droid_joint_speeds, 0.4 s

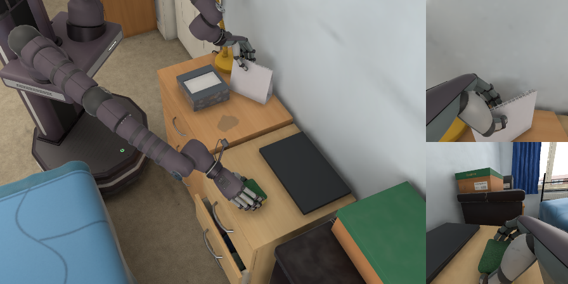R joints 24 89 20 18 139 -5 -133, 947 -338 8, 62 32 -71, 64 -73 23, 76, tips 16 -5 140, 21 84 141, 4 87 141, -13 87 136, -27 86 121. L joints -16 50 -8 78 100 -41 -36, 782 131 133, 54 -21 -82, -37 -93 -1, 16, tips 15 -26 140, 21 -57 141, 4 -57 140, -13 -55 137, -28 -57 121. Torso joints 410. Camera 1047 -1048 1169, -20 59 -78, 94 33 0

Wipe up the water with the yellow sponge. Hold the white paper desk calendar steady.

[-0.07, -0.23, -0.34, 0.26, -0.16, 0.04, 0.52, 0.51, 0.000, 0.006, -0.002, 0.000, -0.004, -0.002, 0.000, -0.004, -0.002, -0.001, 0.005, -0.002, 0.000, -0.002, 0.001, 0.00, 0.00, 0.00, 0.00, 0.00, 0.00, 0.00, 1.00, 0.000, -0.004, 0.000, 0.000, 0.005, -0.002, 0.000, 0.006, -0.002, 0.000, 0.000, 0.000, 0.000, 0.006, 0.000, 0.000]
